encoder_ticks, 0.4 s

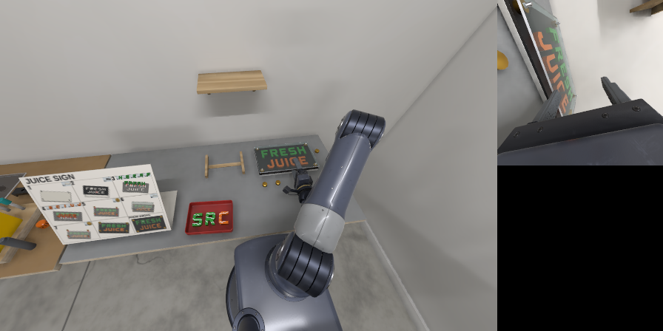R joints 38 67 123 -36 -93 77, 470 -149 108, 100 -2 -8, 9 11 99, 80. Torso joints 590. Base. Head -8 52. Camera 15 142 749, 61 -8 -79, -14 -99 0
2476,2815,3443,1633,987,2929,80,590,0,0,2048,1957,2641

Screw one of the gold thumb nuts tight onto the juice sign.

2461,2669,3483,1688,1190,2824,42,590,0,0,2048,1958,2640
